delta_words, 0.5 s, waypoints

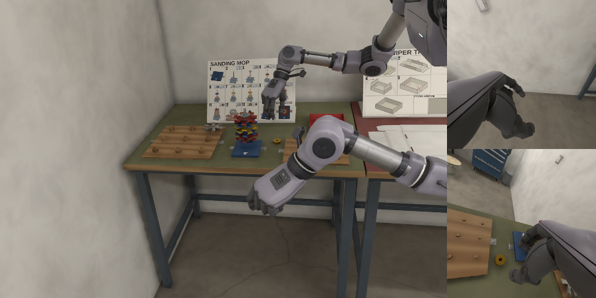R 158 589 1360, 1 100 0, -69 1 -72, 47, tips 15 16 125, 23 78 126, 5 77 125, -11 40 66, -27 37 59. L 55 534 695, -6 93 36, 95 -6 32, 36, tips 15 -11 124, 24 -82 126, 5 -43 74, -11 -40 66, -27 -38 59. Base. Camera 1494, -5 47 88, 100 10 0

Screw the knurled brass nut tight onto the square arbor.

R left 3 down 68 near 27 ccw 2 tipleft 1 close 1t500501500i500499500m500500499r500500501l500500501 L right 0 open 1t500501500i500500500m500499499r500500500l500500500
